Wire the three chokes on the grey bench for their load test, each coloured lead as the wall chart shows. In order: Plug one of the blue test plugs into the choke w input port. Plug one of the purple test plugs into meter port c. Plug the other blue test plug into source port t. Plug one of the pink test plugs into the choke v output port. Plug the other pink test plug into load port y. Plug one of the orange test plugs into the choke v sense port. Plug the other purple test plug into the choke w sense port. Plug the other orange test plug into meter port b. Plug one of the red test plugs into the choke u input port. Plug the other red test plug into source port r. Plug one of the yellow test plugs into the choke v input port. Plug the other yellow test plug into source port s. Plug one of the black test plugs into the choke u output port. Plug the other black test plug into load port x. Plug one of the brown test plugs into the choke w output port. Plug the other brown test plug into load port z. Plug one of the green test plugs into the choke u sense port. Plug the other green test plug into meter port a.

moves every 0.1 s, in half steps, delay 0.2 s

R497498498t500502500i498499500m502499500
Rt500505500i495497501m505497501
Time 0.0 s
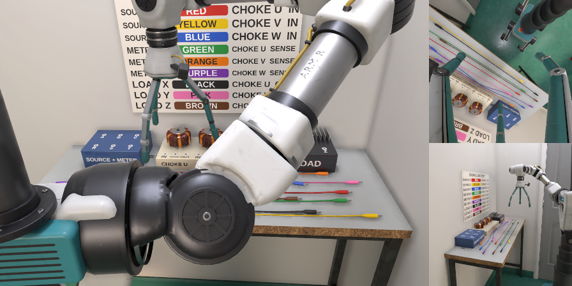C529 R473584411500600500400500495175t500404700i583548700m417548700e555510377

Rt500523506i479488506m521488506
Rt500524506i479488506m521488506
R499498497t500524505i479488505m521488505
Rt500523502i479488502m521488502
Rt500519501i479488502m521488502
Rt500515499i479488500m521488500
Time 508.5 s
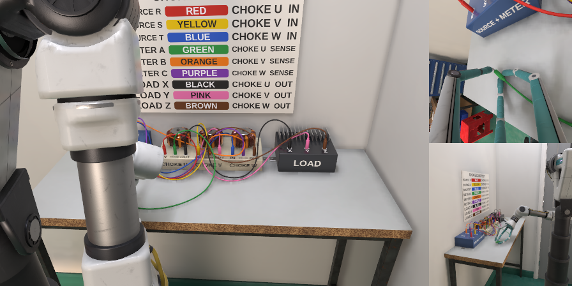C529 R412646445440565547551576461022t500471699i510505700m490506700e465599320

Rt500507500i498499500m502499500
Rt500512501
Rt500512501
Rt500509500i497499499m503498499
Ri495498498m504498499
Rt500504498i494498497m506497498
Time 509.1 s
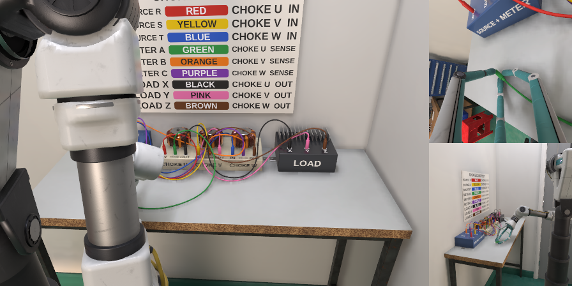C529 R412646445440564547551577461013t500482700i509505700m491505700e465599319

Rt500505498i493498497m506497498
Rt500506498i492498497m507497497
Ri492497498m508497497
Rt500506499
hold
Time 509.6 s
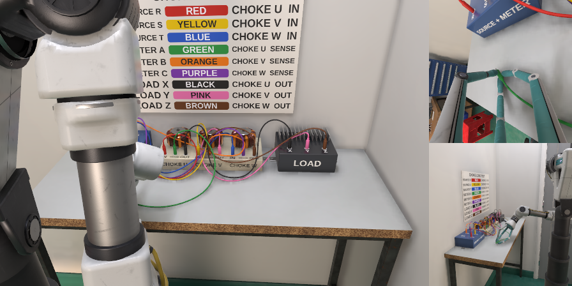C529 R412646445440564547551577461009t500487699i507505699m492505700e465599319

hold
hold
R498486499t500502499i497497499m503498499
R498470499t500507497i491494496m509494496
R498456503498494496500t500512496i485491494m514491494
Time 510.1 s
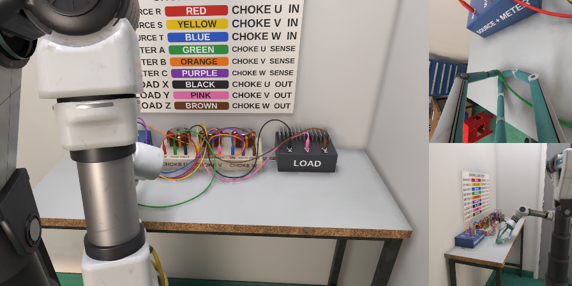C529 R412646445440564547551577461008t500488700i508505700m492505700e465599319

R497448510496488495500t500513495i483490492m517490492
R493446519493480491500
R491446527491472488500t500512496
R491448532490466482500
R489448533491462480500
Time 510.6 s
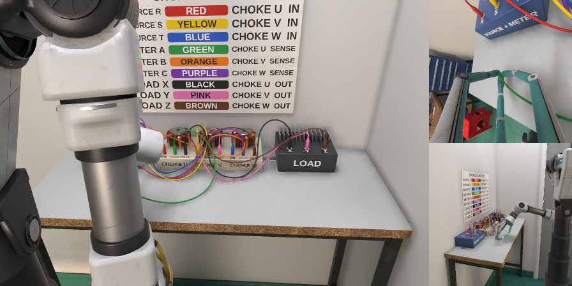C529 R411638446439567542555575462006t500489699i507505699m493505699e467600325

R488450535492460479500
R487450534492460479500
R487452534494460478500
R486454536494460478500
R485458537497460477500
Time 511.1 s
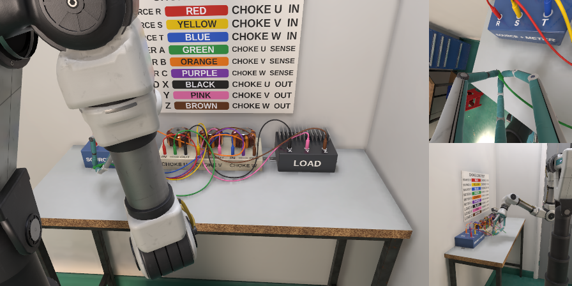C529 R409627453441579519576562478006t500489699i507505699m493505699e475601359

R484462542500460477500e509462629
R481468544500460477500e518452627
R481472547502460478500e523442625
R480476549502462478500e522434623
R480476549503462479500e518428618
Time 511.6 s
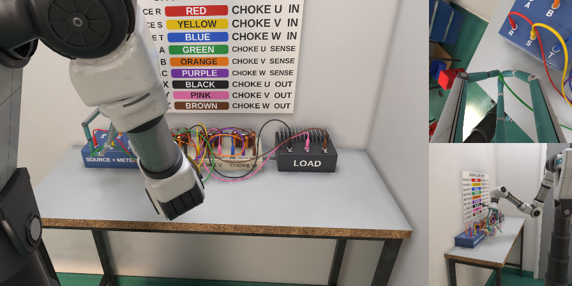C529 R406620461453588501588547502006t500489699i507505699m493505699e477593388

R479476548503462479500e511424611
R479476548506460478500e504420603
R480476546508460479500e498418594
R480476546510460480500e494418585
R478476545511462481500e490420575
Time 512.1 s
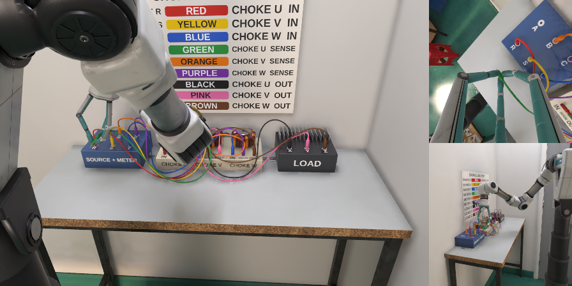C529 R404616470468595492590533527006t500489699i507505699m493505699e479580408

R480476546513462482500e484422570
R481476544513462482500e474430559
R481476544513462482500
R479476543515462483500
R480476542516460484500i483491493m517491493
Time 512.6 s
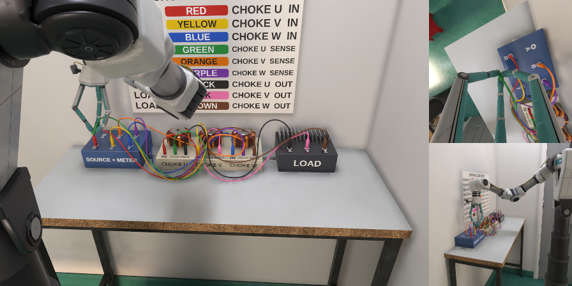C529 R401612481485599493582516555006t500489699i507505699m493505699e476562425

R480476542518460485500
R482478543520460486500
R480478542520462486500
R481480540520462486500
R484486539522462487500
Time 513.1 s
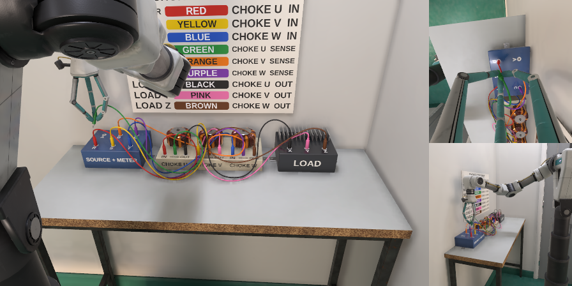C529 R398608492498600502562499578006t500489699i507505699m492505699e467553432

R488496535521460489500
R492510530521460492500
R495522527521460492500i485490493m516490493
R498534522522462494500
R499542521522464494500
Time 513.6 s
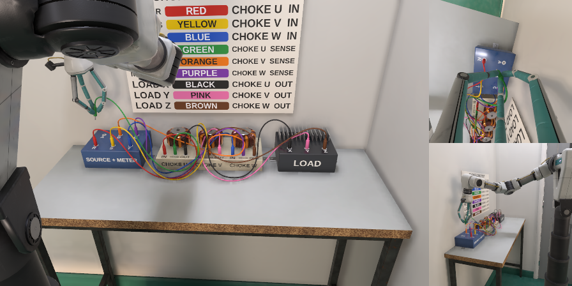C529 R395607502505598519533480592006t500489699i507505699m492505699e465548434

R501548517518468497500
R502550513515474498500
R500546507510484499500
R501538503507492500500
R498524499
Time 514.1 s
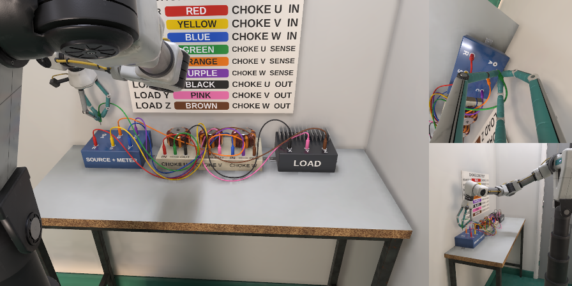C529 R395615508502595532510468594006t500489699i507505699m492504699e469552432

R498510499502498501500
hold
hold
hold
R498508496t500514495i482489492m519489492
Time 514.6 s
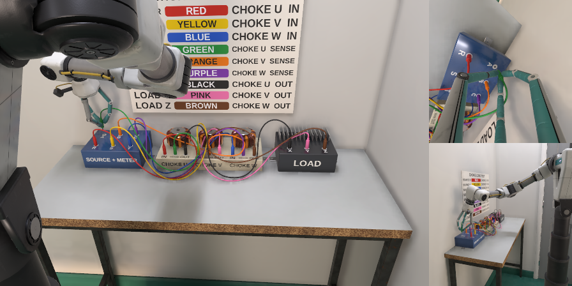C529 R395621509501594535507465593006t500489699i507505699m492504699e470554431

R497518493t500516494i480488490m521488490
R498520496498500499500i480487490
R499514497
R500508500
R500508500
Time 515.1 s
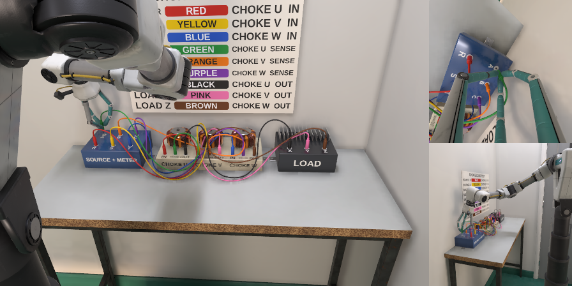C529 R395624508501594535507465594006t500489699i507505699m493504699e469555430

R500510500
R499510497
hold
hold
hold
